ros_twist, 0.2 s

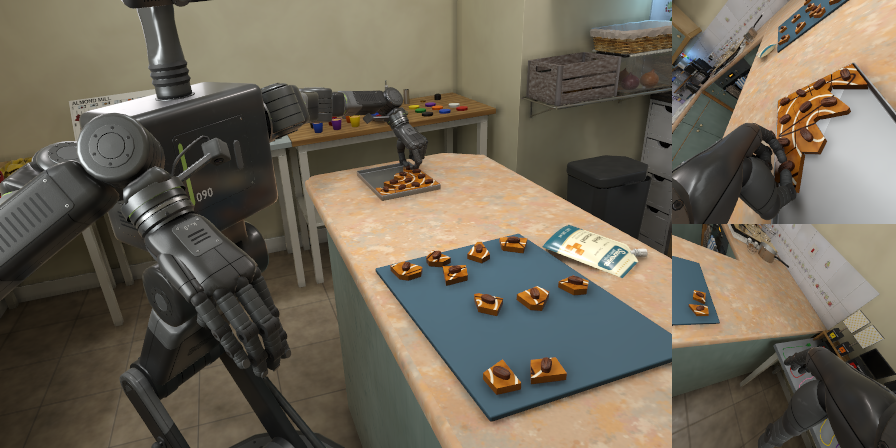R 399 -267 1133, 0 0 -100, 100 0 0, 96, tips 15 -12 123, 21 106 124, 4 106 125, -13 107 122, -28 104 102. L 12 764 925, 1 0 -100, -96 29 -1, 3, tips 18 -33 107, 20 -57 108, 7 -45 63, -10 -43 56, -22 -42 51. Base. Camera 781 -538 1458, -58 69 -42, 79 60 -10

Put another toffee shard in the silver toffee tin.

right_twist: {linear: {x: 0.000, y: 0.000, z: 0.000}, angular: {x: 0.00, y: 0.00, z: 0.00}}
right_gripper: {position: 0.096}
right_thumb: {thumb_x: 0.000, thumb_y: 0.000, thumb_z: 0.000}
right_index: {index_x: 0.000, index_y: 0.000, index_z: 0.000}
right_middle: {middle_x: 0.000, middle_y: 0.000, middle_z: 0.000}
right_ring: {ring_x: 0.000, ring_y: 0.000, ring_z: 0.000}
right_little: {little_x: 0.000, little_y: 0.000, little_z: 0.000}
left_twist: {linear: {x: 0.000, y: 0.001, z: 0.002}, angular: {x: 0.00, y: 0.00, z: 0.00}}
left_gripper: {position: 0.005}
left_thumb: {thumb_x: -0.001, thumb_y: 0.016, thumb_z: 0.001}
left_index: {index_x: -0.001, index_y: -0.023, index_z: 0.007}
left_middle: {middle_x: 0.000, middle_y: 0.000, middle_z: 0.000}
left_ring: {ring_x: 0.000, ring_y: 0.000, ring_z: 0.000}
left_little: {little_x: 0.000, little_y: 0.000, little_z: 0.000}
cmd_vel: {linear: {x: 0.000, y: 0.000}, angular: {z: 0.00}}
